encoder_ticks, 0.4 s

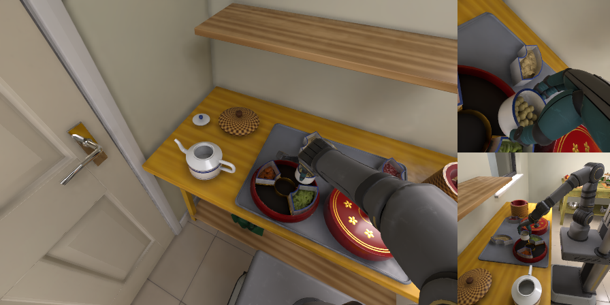R joints -43 -3 -14 128 -46 33 75, 424 136 915, 0 1 -100, 98 -19 0, 52, tips 13 8 105, 18 73 106, 3 73 105. Torso joints 473. Base. Camera 7 193 1439, 56 28 -78, 45 -89 0
1558,2019,1888,3506,1526,2423,2896,52,13,8,105,18,73,106,3,73,105,473,0,0,2048

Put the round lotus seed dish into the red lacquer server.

1496,2022,1972,3506,1500,2550,3092,37,15,42,96,17,49,102,4,60,103,473,0,0,2048
